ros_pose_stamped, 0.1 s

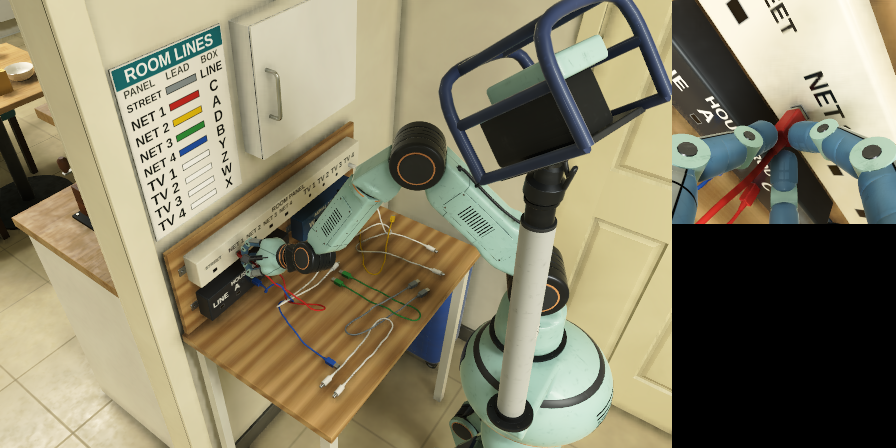R 626 209 207, 87 0 -50, 25 -87 43, 10, tips 0 -14 146, 10 6 147, -12 7 147. Base. Camera -186 913 1200, 46 -61 -64, -80 -60 -1
pose: {position: {x: 0.6263, y: 0.2091, z: 0.2070}, orientation: {x: 0.835, y: 0.224, z: 0.485, w: 0.130}}
gripper: {position: 0.0099}
thumb: {thumb_x: 0.0000, thumb_y: -0.0135, thumb_z: 0.1464}
index: {index_x: 0.0103, index_y: 0.0059, index_z: 0.1469}
middle: {middle_x: -0.0116, middle_y: 0.0067, middle_z: 0.1466}
base: {forward: 0.0000, left: 0.0000, turn_left: 0.000}

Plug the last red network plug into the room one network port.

pose: {position: {x: 0.6264, y: 0.2090, z: 0.2072}, orientation: {x: 0.835, y: 0.224, z: 0.485, w: 0.130}}
gripper: {position: 0.0032}
thumb: {thumb_x: 0.0000, thumb_y: -0.0145, thumb_z: 0.1464}
index: {index_x: 0.0053, index_y: 0.0029, index_z: 0.1469}
middle: {middle_x: -0.0076, middle_y: 0.0037, middle_z: 0.1466}
base: {forward: 0.0002, left: 0.0000, turn_left: 0.000}
